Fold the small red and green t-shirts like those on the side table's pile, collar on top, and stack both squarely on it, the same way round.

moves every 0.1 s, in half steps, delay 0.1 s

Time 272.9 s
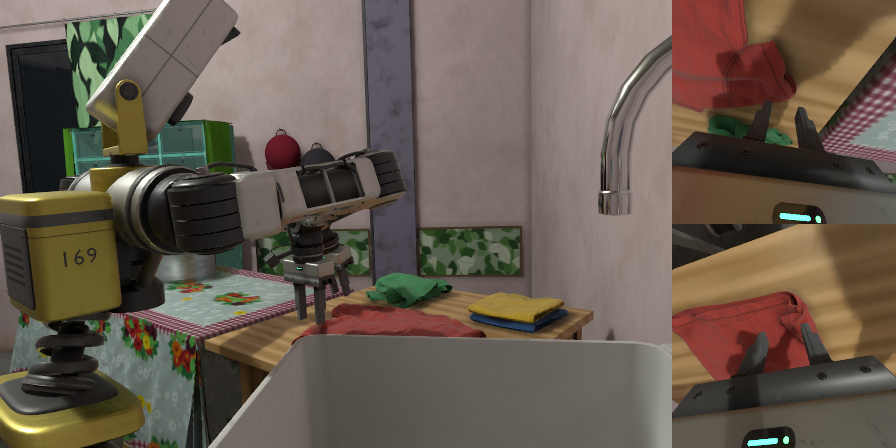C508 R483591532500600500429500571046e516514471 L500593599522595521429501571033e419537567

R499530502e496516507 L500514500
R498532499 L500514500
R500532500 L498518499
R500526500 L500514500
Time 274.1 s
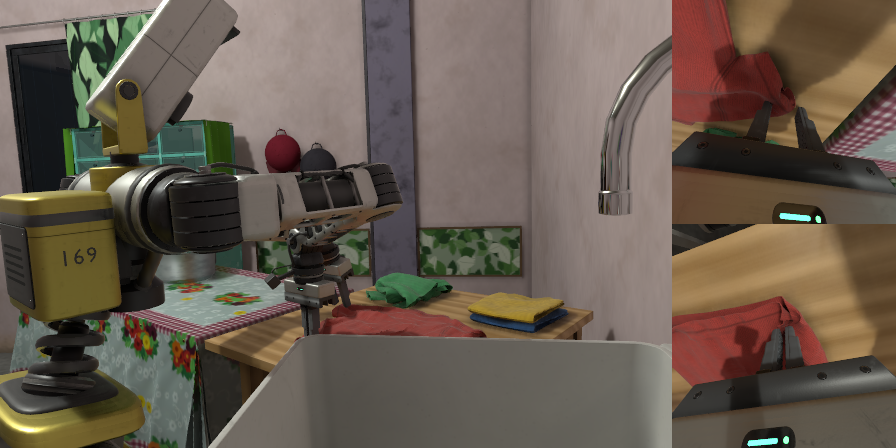C508 R483601532500600500429500571002e514519473 L500600599521595521430500571033e420539565

R500500500500500500505
L500502500
R500500500500500500495
hold
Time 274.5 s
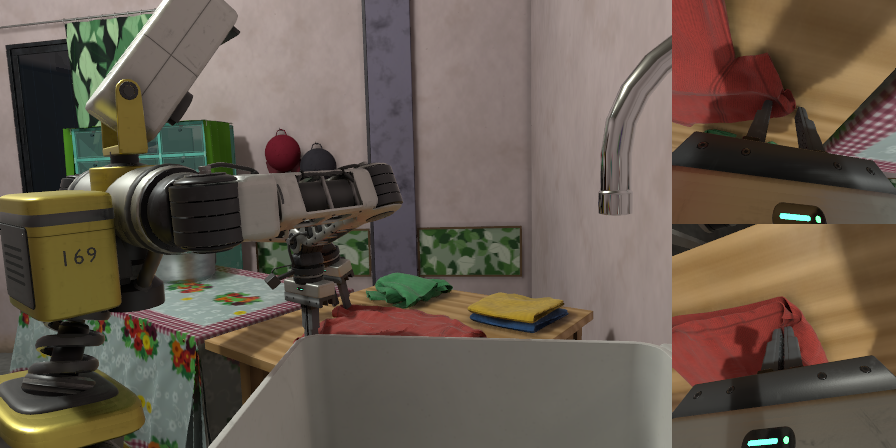C508 R483601532500600500429500571004e514519473 L500601599522595521430500571033e420540565

hold
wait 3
L500502500
L500506500
L500508500
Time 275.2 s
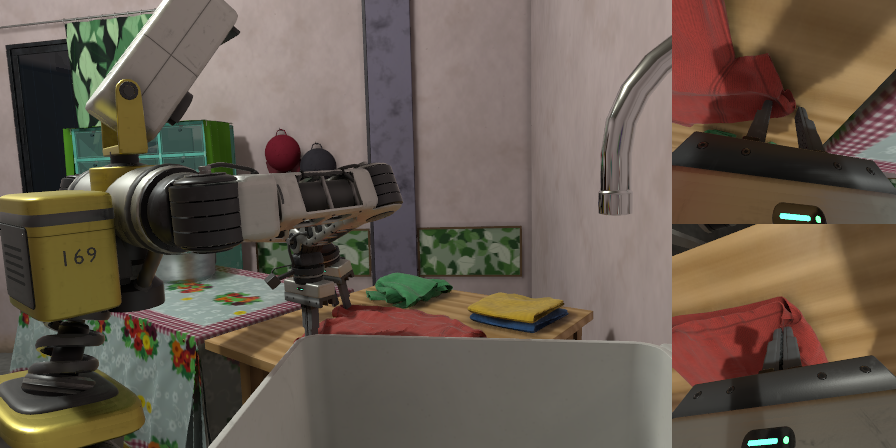C508 R483601532500600500429500571002e514519473 L500601599521595521430500571033e420540565

L500506500
L500506500
hold
L500504500
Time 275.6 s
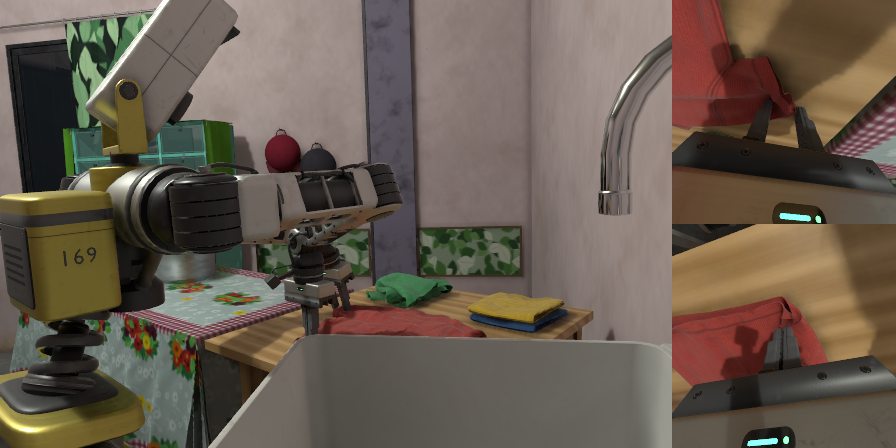C508 R483601532500600500429500571002e514519473 L500603599521595521430500571033e420540565

hold
L500506500
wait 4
L503506499
L505506496499500502495
L505506496
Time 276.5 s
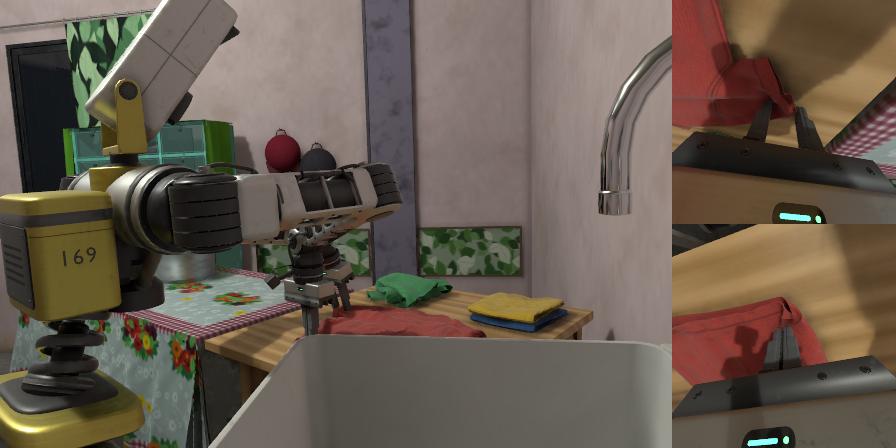C508 R483601532500600500429500571002e514519473 L500603598522595521430501571033e421541564

L503508495500500500496
L503508495
L503508495500500500495
L506508494
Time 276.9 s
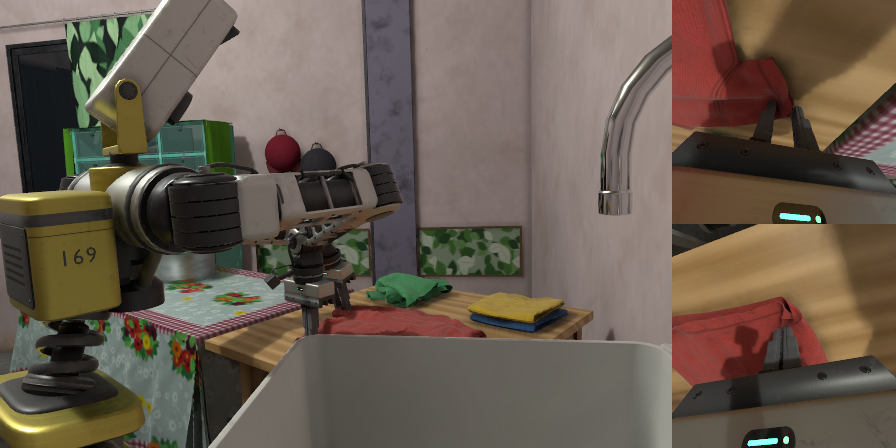C508 R483601532500600500429500571002e514519473 L501603597522595520430501571019e421541564

L506508494501500503496
L507508492
L504510493499500502493
L502508497500500500493
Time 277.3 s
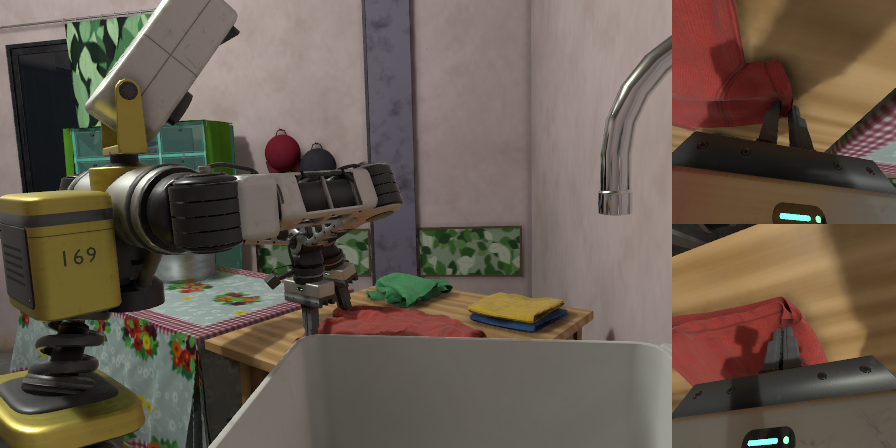C508 R483601532500600500429500571002e514519473 L503603596521595521430500571005e423541563

L498510499500500500495
hold
L498510499
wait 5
R498492499 L499498497
R497484498 L499486497500500500500
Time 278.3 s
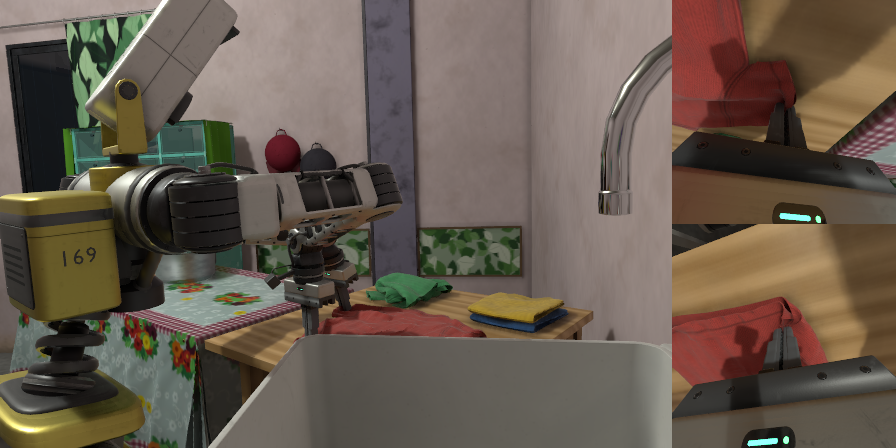C508 R483601532500600500429500571002e514519473 L503603596522595521430500571003e423541563

R498480496 L504472498502500497500
R498482496 L506464494504500498500
R498484496 L509460492504500498500
R498484496 L513458489504500498500
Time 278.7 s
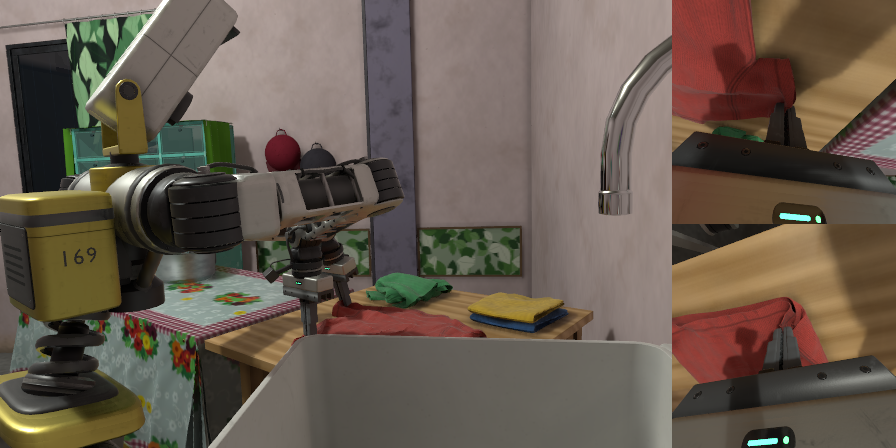C508 R482596531500600500429500571002e515516472 L504597595523595523430500571003e421538565

R498486496 L516456484504502498500
R499490495 L522458478503502495500
R497494494 L527458474503500495500
R497496494 L532460468505500496500
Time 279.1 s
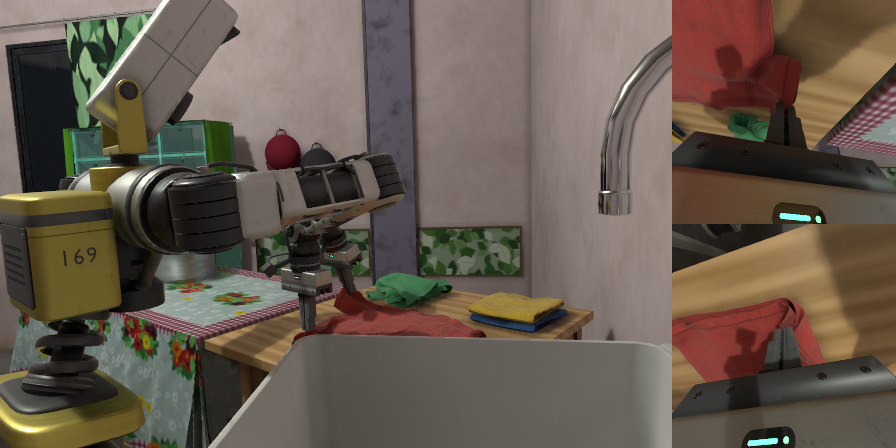C508 R482594531500600500429500571002e516515472 L507588592526593525430500571003e422536565

R500498493504500505500 L538464462505500496500
R501500491509500508500 L541470461505500496500
R502500489512500511500 L545476459506500494500e533484480
R502500489512500511500 L547484455506500494500
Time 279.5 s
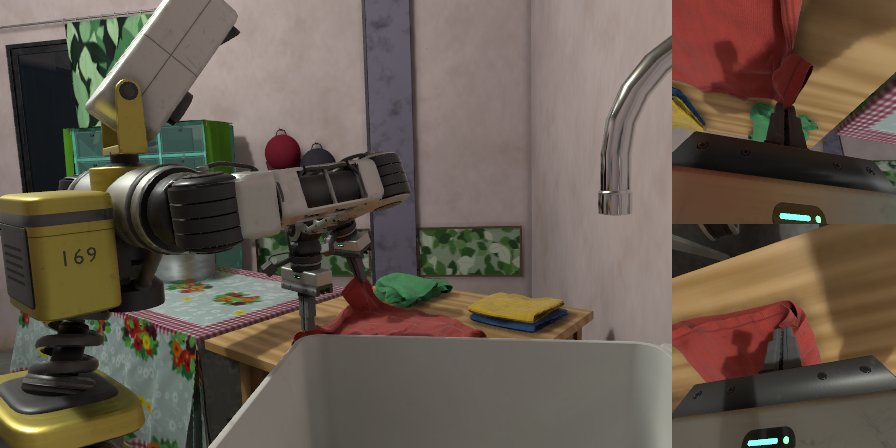C508 R481593529497600503429495571002e518514469 L515581584529592528430500571003e427533562

R504500486512500511500 L546492453505500496500
R505502484511500513500 L545500454505500496500
R504502486511500513500 L546508457506500494500
R504500486512500511500 L542516459506502494500
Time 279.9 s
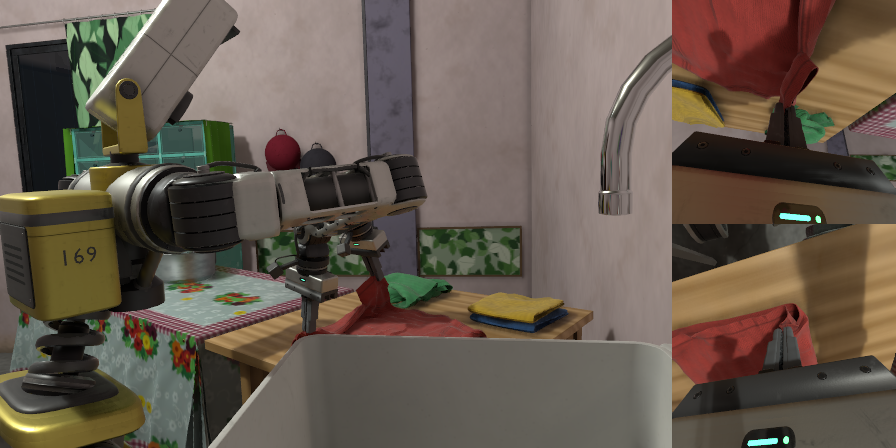C508 R482593526488599512431483570002e523516461 L524578574532589531430500571003e435531556

R504498489510500510500 L538524462505502496500
R504500489510500510500 L533528466505500496500
R503502490510500510500 L529534470505500496500
R502506492508500509500 L523536476505500496500
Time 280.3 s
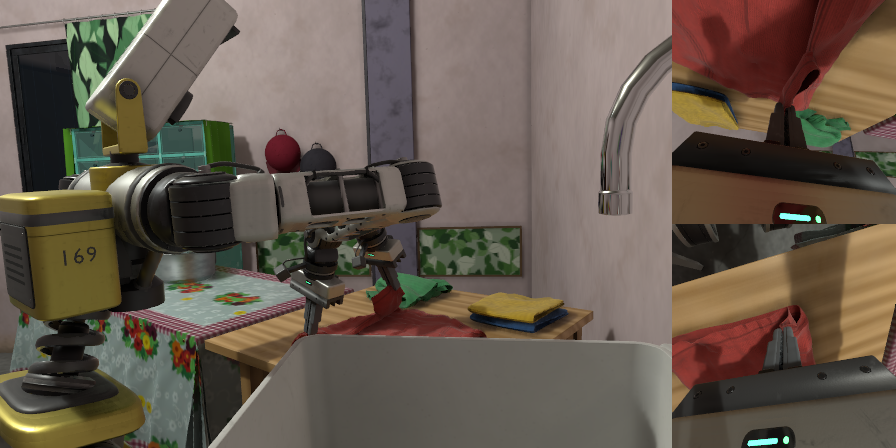C508 R483593523480596520432472568002e527518453 L533583566535587535430500571003e441533547

R502508492508500507500 L519538483503500495500
R504512493506500506500 L514536487503500495500
R503516495508500507500 L510536490504500498500
R503518495507500508500 L507534492504500498500
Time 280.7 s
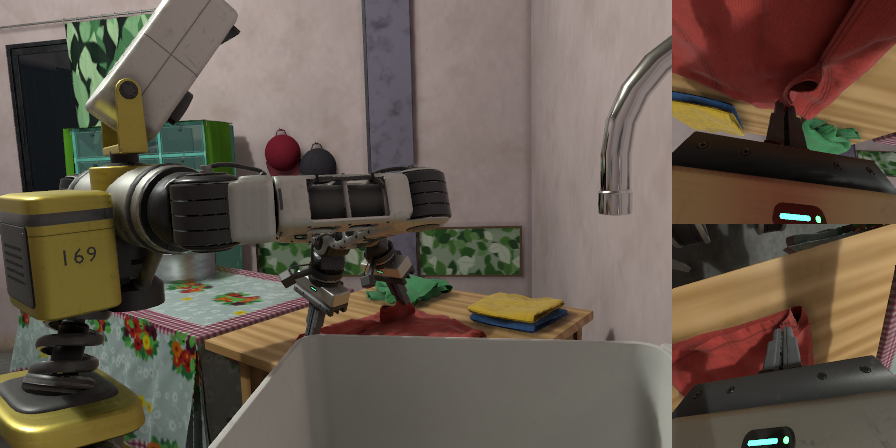C508 R484595522475593526434464566002e530521447 L537591562538585537430500571003e444537541

R501518494507500508500 L505532496
R503518495506500506500 L501528498502502497500
R502512497505500503500 L501514498
hold
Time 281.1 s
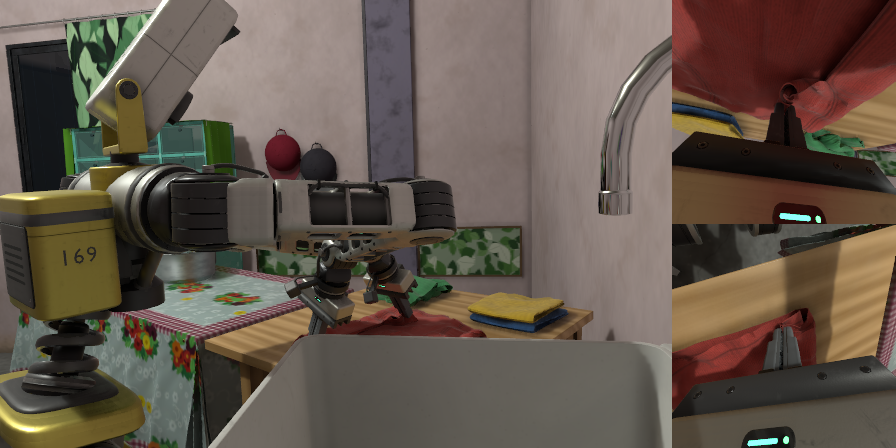C508 R484599520470590531436457564002e531525442 L538598560540583539430500572003e445541538

L500500500
hold
R500500500500500500510
R500498500500500500508
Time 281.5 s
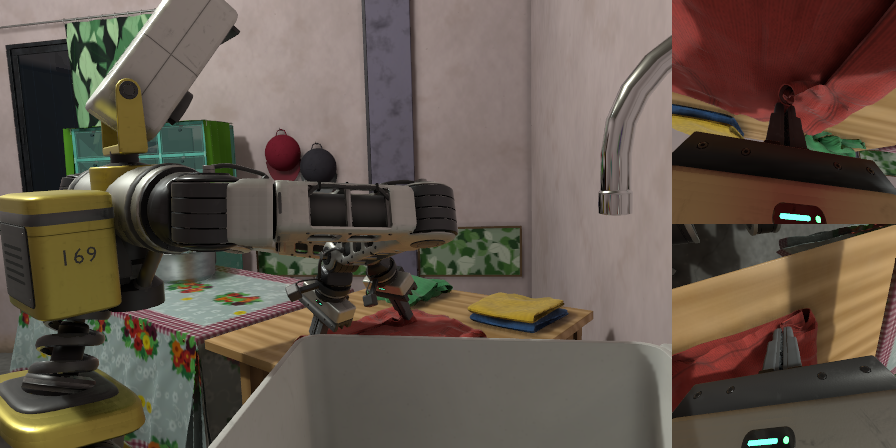C508 R484599520470590531437456564002e531526442 L538599560540583539430500572003e445541538

hold
hold
R500500500500500500508 L500502500
R503500499
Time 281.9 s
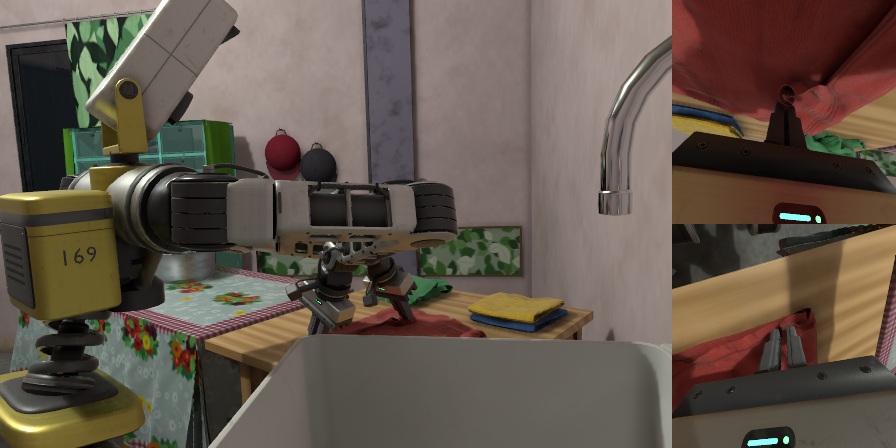C508 R484599520470590531437456564012e531525442 L538599560540583539430500572003e445541538

R504500498
R506500494
R506500490
R511500485
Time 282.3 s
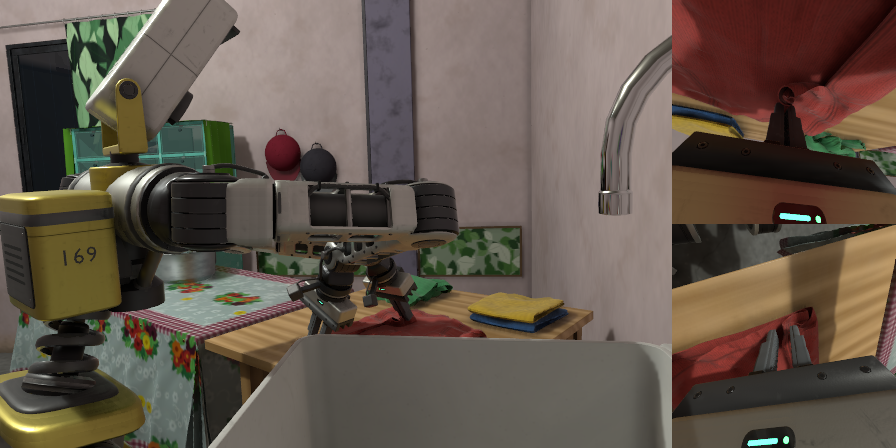C508 R485599519470590531437456564018e531525441 L538599560540583539430500572003e445541538

R514498483498500499500
R516490479495500497500
R518478476492500493503 L501502498500498500510
R520462473492500491500 L501502498500498500507
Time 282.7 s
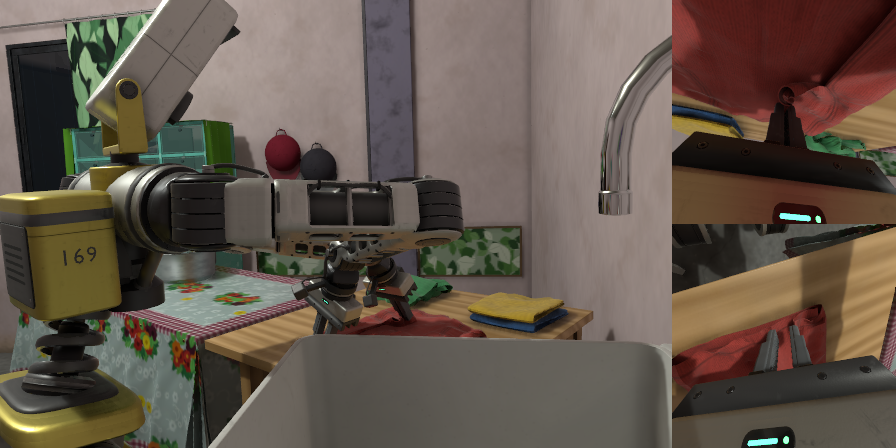C508 R488598515471591529436459565018e532524438 L538599560540583539430500571009e445541538

R523452467489500491505e504456481 L501500498500500500507e501502498
R526454467489500491500 Le503496502
R531460467490500490500 L502500501
R536468465492500491500 L506500497503500499500
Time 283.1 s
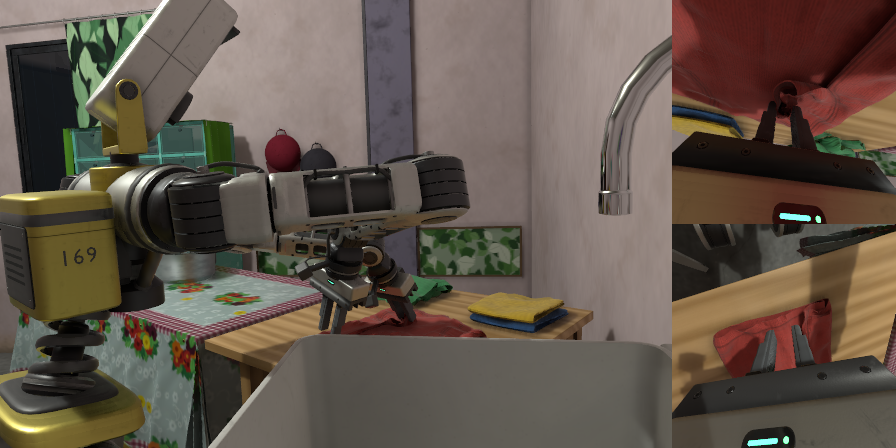C508 R494588508478595522433468568023e533516433 L538599560540583539430500571020e446541537

R542476464494500490503 L509502489504500498500
R550480462495500488500 L512502486505500496500
R557482461495502488500 L517502482505500496500
R564482461495502488500 L518502480505500496500
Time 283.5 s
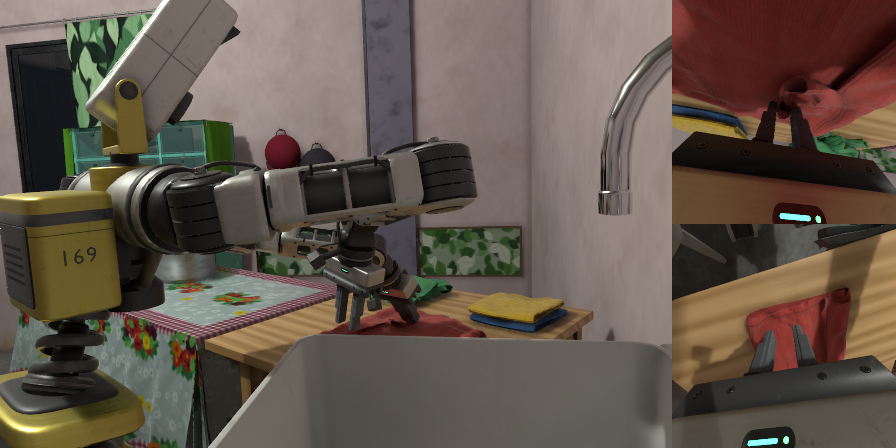C508 R503583500486597518431477569026e533512425 L541599558541581541430500571020e447541535

R567484460495500488503 L517502482503500495500
R570484462495500488500e495490456 L514502487503498495500
R573486466496502486500e494488462 L510500490504500498500
R571488469496502486500 L504490493500500500500
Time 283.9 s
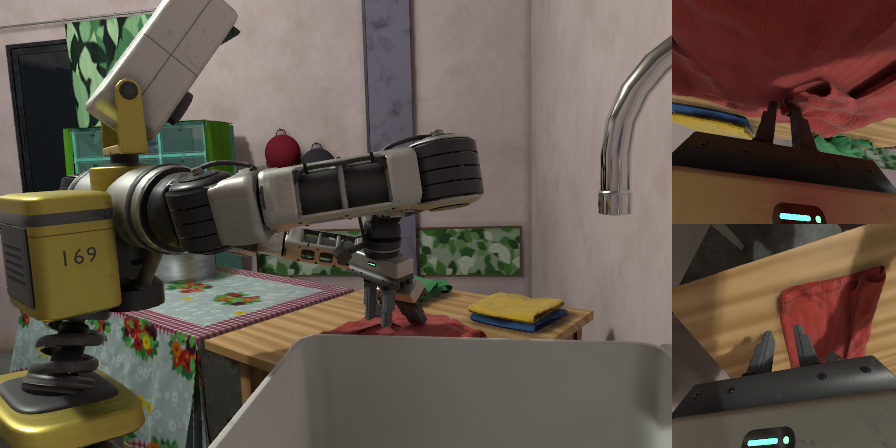C508 R518579492495599516430485570029e532510415 L544600555544579544429500571020e449541529

R566488473495500488503 L497480498498500503500
R562490480495500488500 L492466498495500504500
R557492489495502488500 L491458495494500506503
R549496498495502488500 L488456493494500506500
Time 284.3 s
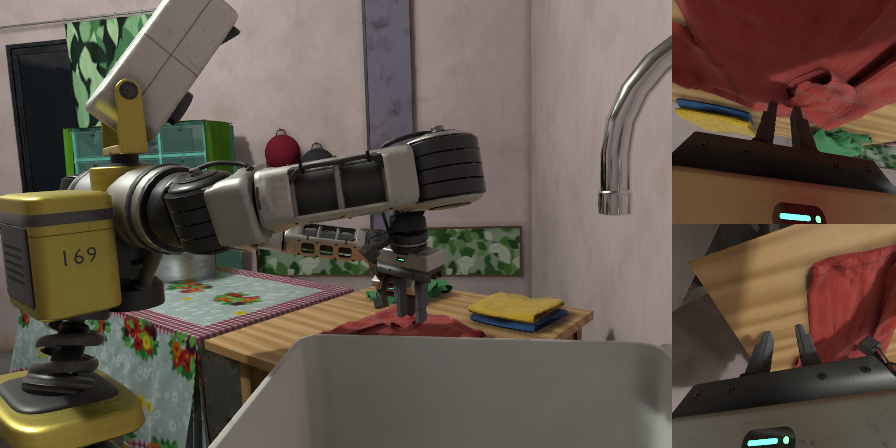C508 R532577487504599513430494571032e531509409 L543594554542580542429500571020e449539531

R540498507495500488500 L486460492494500506500
R534500517499500490500 L481466489494500506500
R533500523501500494503 L475470483491500508500e490482529
R536500530505500496500 L468474479490500510500e486484531
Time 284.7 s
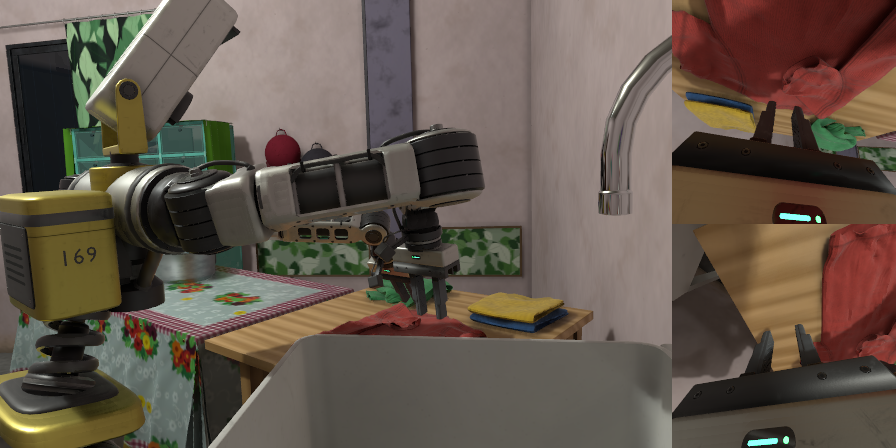C508 R541576489511599511430500571032e532509411 L540586551538584538430500571023e447535537

R539502536505500496500 L461474475491500508504e482490536
R542504540 L453476466492500509500e480494535
R545504542504500498500 L449476464491500511500e480496530
R548504544505500496500 L447480460490500510500e481498528
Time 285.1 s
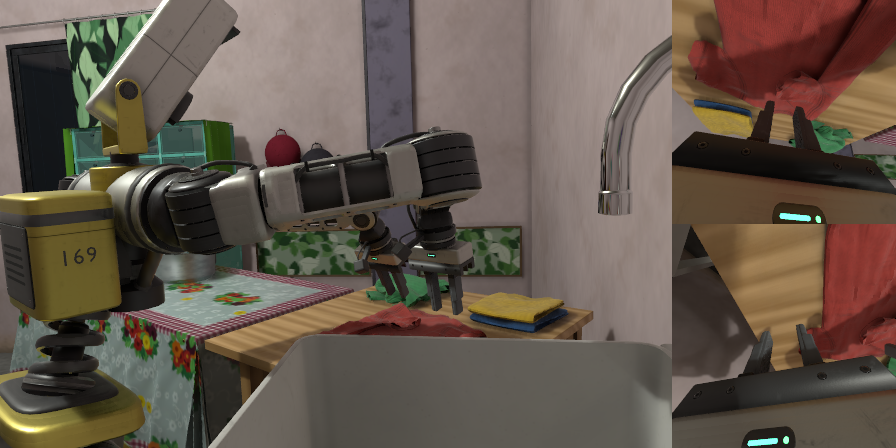C508 R550577497513598513430500571035e533509418 L531580545532589533430499571027e444533544

R549504547505500496500 L445482459490500510504e480498527
R549504547505500496500 L445484459490498510500
R548504544503500495500 L450486459490498510500
R545506542503500495500 L454492460491500511500
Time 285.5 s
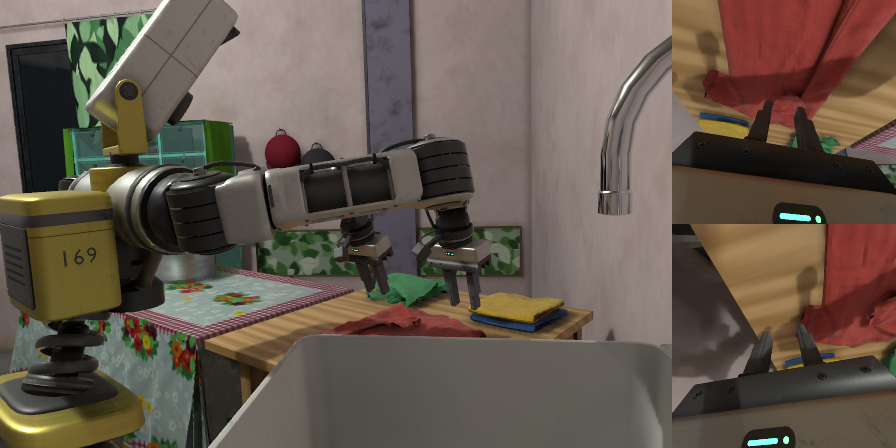C508 R561578506516597516430500571035e533511428 L519576536526593526429500571031e439533550

R541504542505500496500 L459494463491500511500
R539506536505500496500 L465498464490500510500
R535506532505500496500 L473500463490500510503
R526506527505500496500 L480502458490500510500
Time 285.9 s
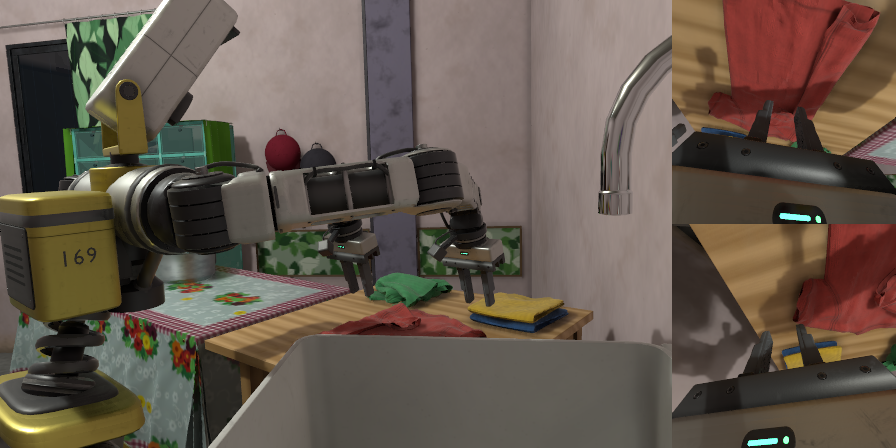C508 R570579515519597518430500571035e532514438 L510575528519596519430500571033e438534552

R520506521 L486502453491500508500
R516506516502500497500 L490504450491500508500
R510506515 L495506449491500511500
R506508513 L501506445491500511500e526496467
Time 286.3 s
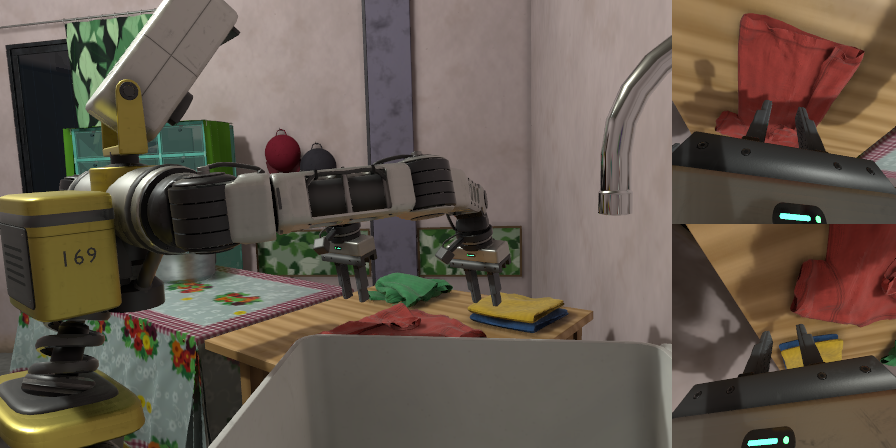C508 R574580519521596520429500571035e530516444 L507576518512599512429500571034e440536549

R503508515 L506508441491500508500
R501508514 L509510440491500508500
R498508515 L512514440490500510500
R497510512 L515516437490500510500e526490455
